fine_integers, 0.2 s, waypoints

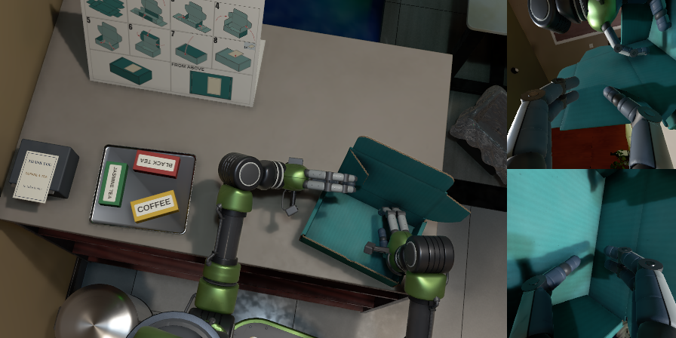R 499 -62 34, 62 33 -72, 72 13 68, 34, tips 0 -25 145, 12 26 146, -12 26 147. L 524 54 157, 19 -98 10, 31 -4 -95, 35, tips 0 26 145, 12 -26 147, -12 -26 147. Base. Camera 134 137 1365, 28 9 -96, 33 -94 0
49900,-6231,3362,16112,21075,9840,3413,0,-2518,14490,1151,2591,14635,-1152,2619,14664,52388,5393,15679,1087,18937,-20302,3510,0,2649,14520,1152,-2572,14665,-1152,-2571,14660,0,0,0

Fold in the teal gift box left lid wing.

49828,-6219,2136,16267,21172,9725,7307,0,-5898,14586,1151,2648,14616,-1151,3488,14815,53300,4857,15608,1345,18807,-20159,3601,0,2770,14523,1152,-2581,14659,-1151,-2581,14654,0,-5,-1
